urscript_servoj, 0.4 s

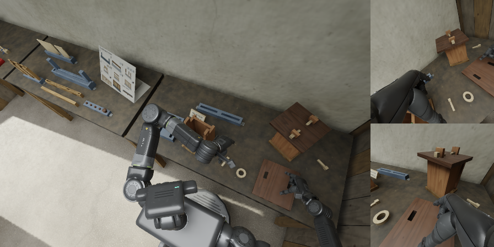R joints 57 95 -82 111 119 -24 -1, 377 -371 128, -1 53 -85, 100 3 0, 70, tips 15 -12 123, 15 101 125, 6 43 75, -10 40 66, -21 39 60. L joints 102 17 -77 123 70 -95 96, 345 -53 328, -1 -12 -99, -98 17 -1, 72, tips 15 12 123, 15 -105 124, 6 -44 75, -10 -40 66, -21 -39 60. Torso joints 386. Base. Camera 36 -121 1251, 35 31 -89, 45 -88 -13
servoj([0.9929, 1.6497, -1.4296, 1.9306, 2.0814, -0.4187, -0.0129]) # right
rq_move(70) # right
set_thumb([0.015, -0.012, 0.123]) # right
set_index([0.015, 0.101, 0.125]) # right
set_middle([0.006, 0.043, 0.075]) # right
set_ring([-0.010, 0.040, 0.066]) # right
set_little([-0.021, 0.039, 0.060]) # right
servoj([1.7734, 0.2949, -1.3513, 2.1410, 1.2181, -1.6543, 1.6839]) # left
rq_move(65) # left
set_thumb([0.015, 0.012, 0.123]) # left
set_index([0.015, -0.105, 0.124]) # left
set_middle([0.006, -0.044, 0.075]) # left
set_ring([-0.010, -0.040, 0.066]) # left
set_little([-0.021, -0.039, 0.060]) # left
set_torso([0.386])
set_base([0.000, 0.000, 0.0000])

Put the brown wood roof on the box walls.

servoj([0.9905, 1.6492, -1.4233, 1.9411, 2.0511, -0.4169, 0.0195]) # right
set_thumb([0.015, -0.013, 0.123]) # right
set_index([0.016, 0.105, 0.124]) # right
set_middle([0.006, 0.043, 0.074]) # right
servoj([1.7706, 0.3102, -1.3478, 2.1520, 1.2191, -1.6513, 1.6809]) # left
rq_move(64) # left
set_middle([0.006, -0.044, 0.076]) # left
set_base([-0.007, -0.044, -0.0005])
